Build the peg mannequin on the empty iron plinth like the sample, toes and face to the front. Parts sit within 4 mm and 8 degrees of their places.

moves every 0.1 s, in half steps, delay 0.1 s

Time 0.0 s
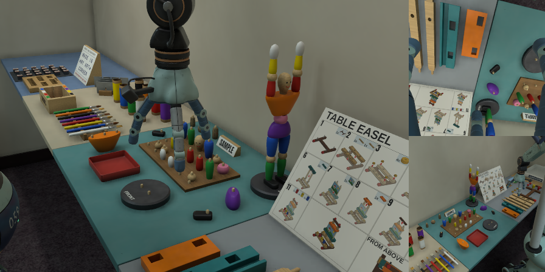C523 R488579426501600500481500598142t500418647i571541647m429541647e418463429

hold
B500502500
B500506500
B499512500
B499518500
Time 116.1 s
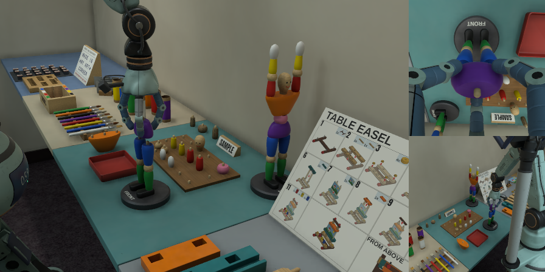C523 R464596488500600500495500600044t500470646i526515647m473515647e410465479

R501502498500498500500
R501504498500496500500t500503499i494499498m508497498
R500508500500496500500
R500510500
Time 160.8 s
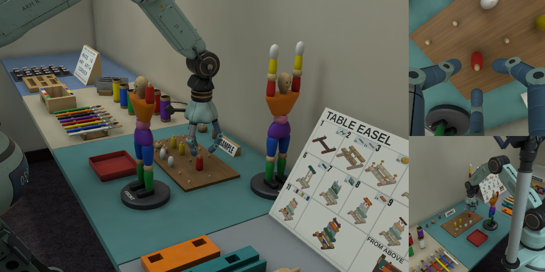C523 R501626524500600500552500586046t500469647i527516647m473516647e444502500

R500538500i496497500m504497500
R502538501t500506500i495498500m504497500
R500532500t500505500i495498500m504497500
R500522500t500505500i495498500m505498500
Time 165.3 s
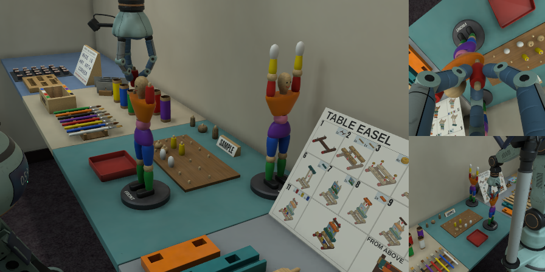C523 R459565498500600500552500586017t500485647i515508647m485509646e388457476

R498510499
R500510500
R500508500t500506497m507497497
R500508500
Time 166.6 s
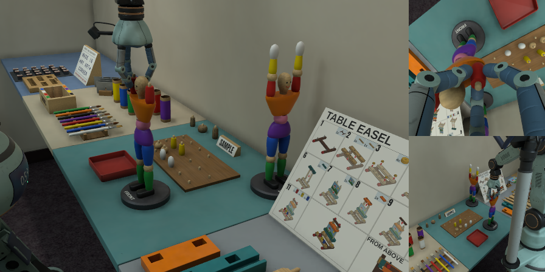C523 R459569498500600500552500586017t500485647i515509647m485509646e390458476

Rt500497500i503501500m497502500
Rt500495500i504502500m496503500
Rt500492500i505503500m495503500
Rt500494500i503502500m497501500
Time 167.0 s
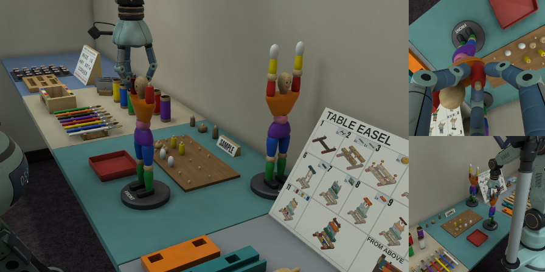C523 R459569498500600500552500586025t500481647i518510647m482512647e390457476

Rt500497500
R500498500
R500494500
R500490500
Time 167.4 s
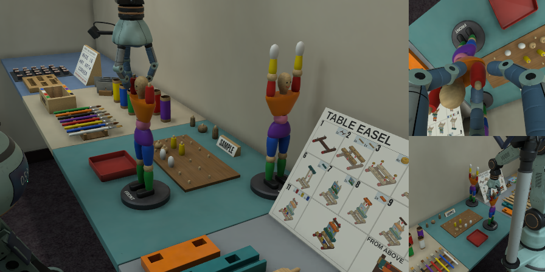C523 R459569498500600500552500586031t500476647i520512647m480512647e390457476

R500478500
R500468500
R500464500
R500466500
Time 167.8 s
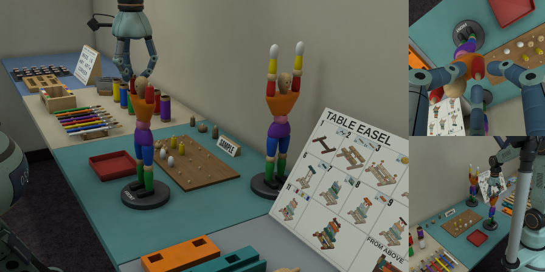C523 R459563498500600500552500586031t500476647i520512647m480512647e388457476

R500480500
hold
hold
R502486507t500494500i505503500m495503500
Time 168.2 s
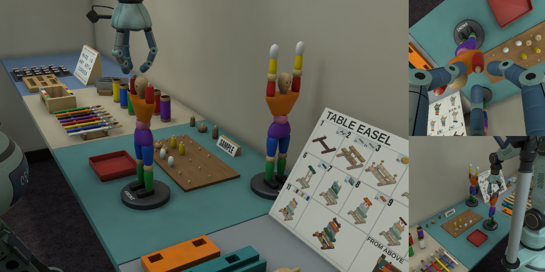C523 R459560498500600500552500586031t500476647i520512647m480512647e386456475

R507470519t500491500i508505500m492504500
R512474543500504500500i507504500
R518494569500508500500m496502500
R522528582500512500500
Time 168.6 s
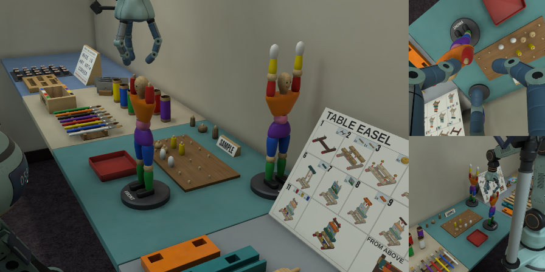C523 R461555504500600500553500585047t500468647i527516647m473516647e386456475

R523560587500518500500
R521584582500524500500
R517598572503526499500
R515604565503528499500
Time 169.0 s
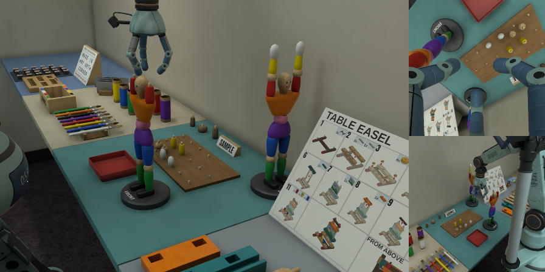C523 R466569522499600499565501576048t500468647i528516647m472516647e399461484

R514606561503530499500
R513608560501530498500
R513608559501530498500
R513608559503528499500
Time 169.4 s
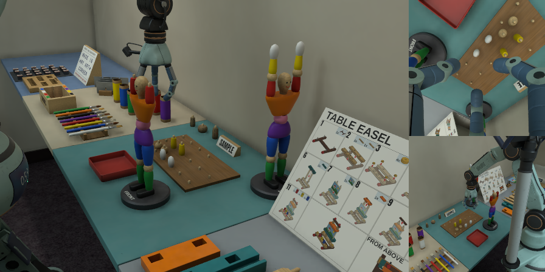C523 R469592536499600499580501560048t500468647i528516647m472516647e414471496

R514610557503526499500
R511610554501524498500
R510606547501520498500
R508594536503514499500
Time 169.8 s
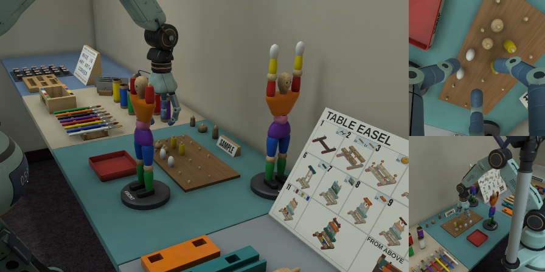C523 R471616548500600499590501544048t500468647i528516647m472516647e426486510

R506578521503508499500
R503556509
R499536502
R500516500
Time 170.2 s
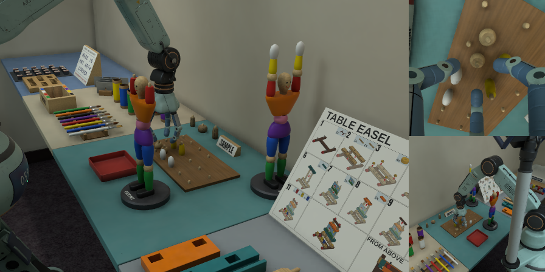C523 R473631552500600500592500539048t500468647i528516647m472516647e432498517

R500504500500500500500
hold
hold
R500512500t500505500i495497500m504497500
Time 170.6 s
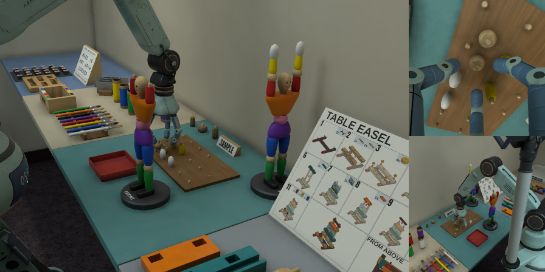C523 R473632552500600500592500539048t500468647i528516647m472516647e433500518

R499524502
R499534504t500505500i495497500m504498500
R497534501t500505500i495497500m505498500
R498528499t500505500i495497500m505498500
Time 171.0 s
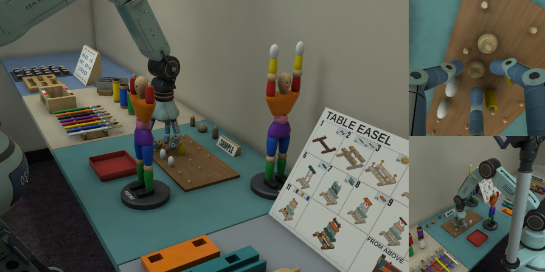C523 R472637553500600500592500539038t500473647i523513647m476514647e434503519

R500520500t500505500i495497500m504498500
Rt500505500i495497500m504497500
R500502500t500505500i495497500m504497500
Rt500505500i495497500m504497500
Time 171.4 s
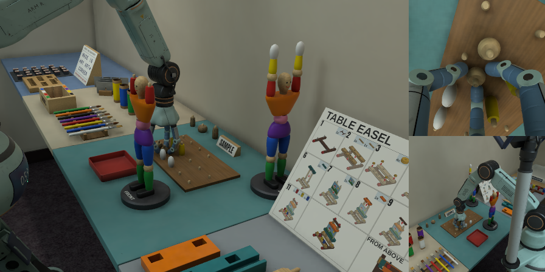C523 R472641553500600500592500539026t500479647i518510647m481511647e436506520

Rt500505500i495497500m505497500
Rt500501500i497499499m502499500
Rt500502499i495498498m504498498
Rt500502498
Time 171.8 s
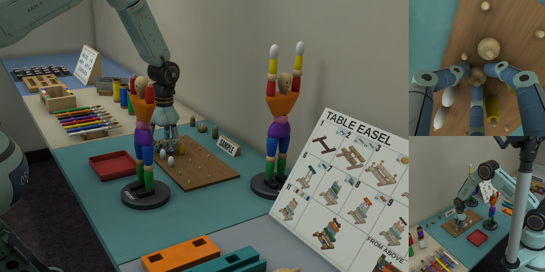C523 R472640553500600500592500539022t500481647i516509648m483510648e435506520

hold
Ri496498498
hold
hold
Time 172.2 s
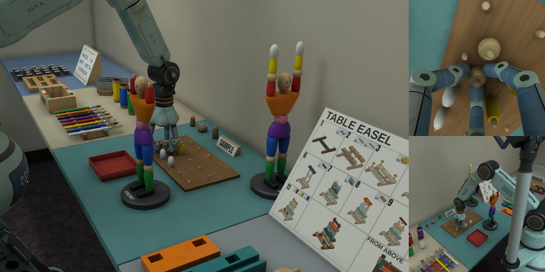C523 R472641553500600500592500539022t500481646i516509647m483510647e436506520

R501480498
R500454494
R497420482500494500500
R492396470500488500500
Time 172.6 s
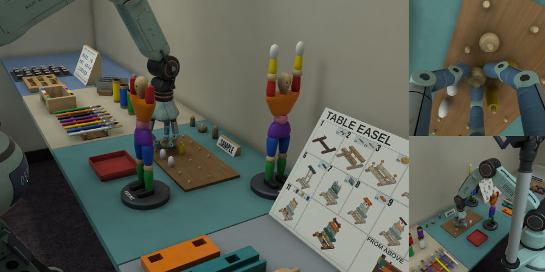C523 R472634552500600500592500540022t500481646i516509647m483510647e434502519

R490382459500484500500
R488380450499480502500
R488382446499476502500
R486382443499474502500
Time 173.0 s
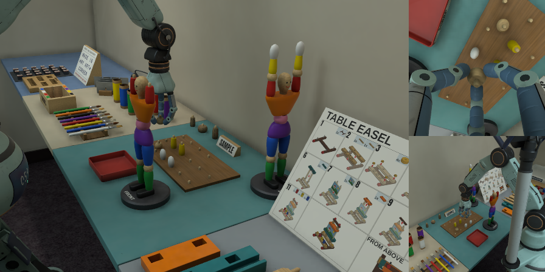C523 R470608542500600501586499552022t500481646i516509647m483510647e425484508

R487382441497474501500
R487382441497472501500
R487384440499470502500
R486384437499472502500
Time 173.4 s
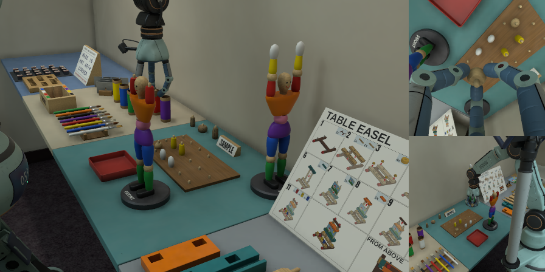C523 R467583530500600500573500568022t500481646i516509647m483510647e411468494

R485388435499474502500
R484392430497474501500i497497498
R483408419497478501500
R481434414499482502500
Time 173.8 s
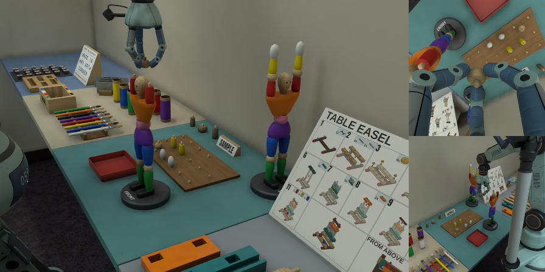C523 R463559515500600500558500581022t500481646i516509647m483510647e395459481

R483474419499488502500
R485510433498492499500
R492528460
R498528485
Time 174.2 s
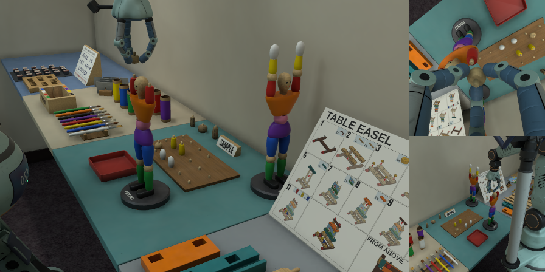C523 R459555499500600500551499586022t500481646i516508647m483510647e384456475

R501518496
hold
R500500500
hold
